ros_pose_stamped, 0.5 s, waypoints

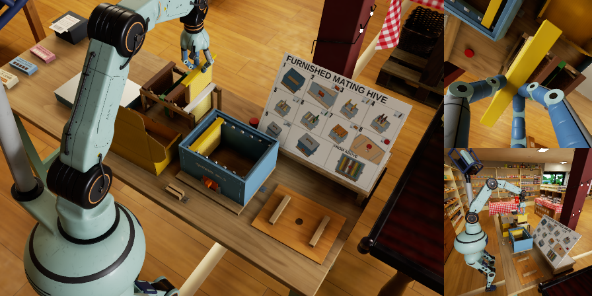R 532 110 294, 0 -1 -100, -14 99 -1, 13, tips 0 -26 146, 3 6 145, -9 7 142. Base. Camera -295 -681 1284, 48 40 -78, 64 -77 0
pose: {position: {x: 0.5321, y: 0.1100, z: 0.2944}, orientation: {x: -0.070, y: 0.998, z: -0.007, w: 0.002}}
gripper: {position: 0.0131}
thumb: {thumb_x: 0.0000, thumb_y: -0.0257, thumb_z: 0.1463}
index: {index_x: 0.0025, index_y: 0.0062, index_z: 0.1454}
middle: {middle_x: -0.0091, middle_y: 0.0067, middle_z: 0.1419}
base: {forward: 0.0000, left: 0.0000, turn_left: 0.000}

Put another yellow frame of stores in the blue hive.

pose: {position: {x: 0.4922, y: -0.0075, z: 0.2903}, orientation: {x: -0.071, y: 0.997, z: -0.003, w: 0.002}}
gripper: {position: 0.0001}
thumb: {thumb_x: -0.0010, thumb_y: -0.0047, thumb_z: 0.1363}
index: {index_x: -0.0046, index_y: -0.0138, index_z: 0.1354}
middle: {middle_x: 0.0005, middle_y: -0.0006, middle_z: 0.1349}
base: {forward: -0.0004, left: 0.0001, turn_left: 0.000}
